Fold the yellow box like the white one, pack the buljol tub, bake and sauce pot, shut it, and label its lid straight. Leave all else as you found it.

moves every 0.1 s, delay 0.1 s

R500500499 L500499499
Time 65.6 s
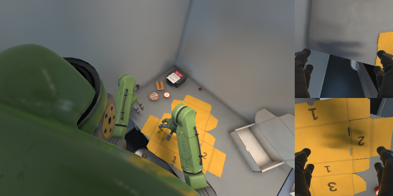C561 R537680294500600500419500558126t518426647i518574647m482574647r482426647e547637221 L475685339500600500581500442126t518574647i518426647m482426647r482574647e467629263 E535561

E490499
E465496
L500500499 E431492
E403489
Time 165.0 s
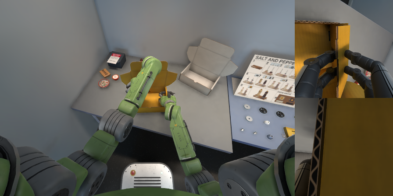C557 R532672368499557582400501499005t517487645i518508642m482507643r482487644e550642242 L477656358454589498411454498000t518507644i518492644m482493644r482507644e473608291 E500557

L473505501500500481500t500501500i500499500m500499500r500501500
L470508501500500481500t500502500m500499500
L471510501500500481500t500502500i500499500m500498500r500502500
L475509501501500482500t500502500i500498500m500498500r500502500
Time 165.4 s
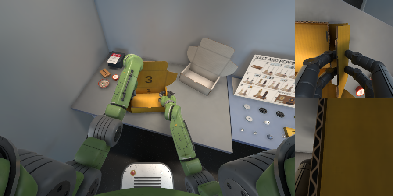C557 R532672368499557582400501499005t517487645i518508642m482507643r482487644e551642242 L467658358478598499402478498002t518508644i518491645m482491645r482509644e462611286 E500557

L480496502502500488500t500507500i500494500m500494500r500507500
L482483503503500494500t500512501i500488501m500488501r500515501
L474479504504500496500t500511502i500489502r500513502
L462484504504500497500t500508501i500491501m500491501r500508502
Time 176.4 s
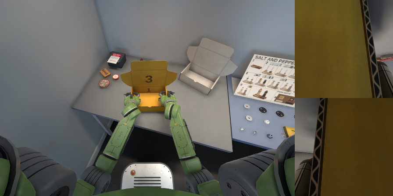C557 R532672370500557582400501499005t517487645i518508642m482507643r482487644e550642245 L476673367491559580400496492007t517511644i518488642m482491644r482511644e452637248 E500557

Lt502479489i500520489m500531481r500468481
Li500519490r500468481
L499531500
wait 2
L499532500t501481491i500514492m500527483r500470484
L499533500t501484493i500510495m500523487r500474488
L499533500501502499500t501487494i500507497m500520489r500477490
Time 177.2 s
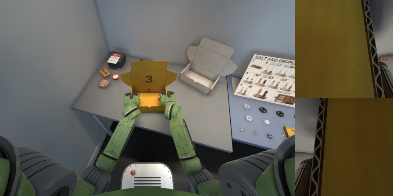C557 R532672370499557582400501499005t517487645i518508642m482507643r482487644e550642245 L476673367490559580401496491003t517511644i518492641m482492644r482510644e452637248 E500557

Lt501488495i500505498m500518491r500480491
Lt501489496i500503499m500516492r500481492
Lt502490496i500502499m500515493r500482493
Li500501499m500514493r500483493
Lt502491497m500514494r500483494
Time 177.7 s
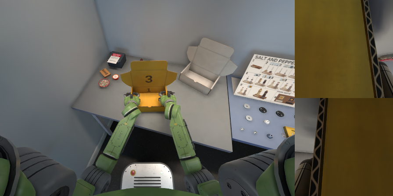C557 R532672370499557582400501499005t517487645i518508642m482507643r482487644e550642245 L476673367491559580400496491005t517511644i518491642m482492644r482511644e452637248 E500557

Lt501488496i500504498m500517492r500480492
Lt501480490i500516492m500528483r500470483
Lt501479488i500518490m500530481r500467481
hold
Lt501479489
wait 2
L499533500502503499500t501484492i500510495m500523487r500474487
L499532500502503498500t501488495i500504498m500518491r500479491
L498532500502503498500t501490496i500501500m500514493r500483493
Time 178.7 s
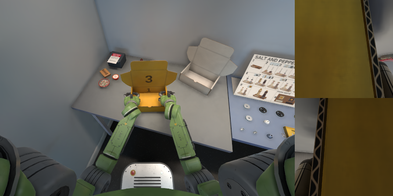C557 R532672370499557582400501499005t517487645i518508642m482507643r482487644e550642245 L476673367491559580400496492003t517511644i518492641m482492644r482511644e452637248 E500557

Lt501492497i500498501m500511495r500485495
Lt501493498i500496502m500509496r500487496
Lt501494499i500495502m500508497r500488497
L498532501i500495501m500507497r500489497
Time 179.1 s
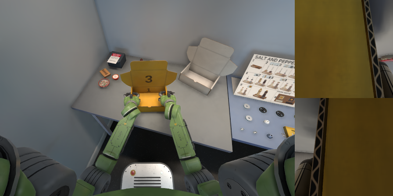C557 R532672370499557582400501499005t517487645i518508642m482507643r482487644e550642245 L476673367492559580400497492006t517512645i518490642m482492644r482512644e451637248 E500557

Lt501495499i500496501m500506498r500490498
Li500497501m500505498
Li500497501r500490497
hold
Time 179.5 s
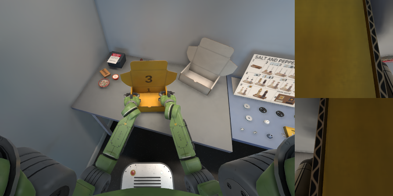C557 R532672370499557582400501499005t517487645i518508642m482507643r482487644e550642245 L476674367492560580400497492013t517514646i518485643m482492644r482513645e451637248 E500557

Lt501495498m500504499r500490497
L497529501503504498500
L497530501503505498500m500503499
hold
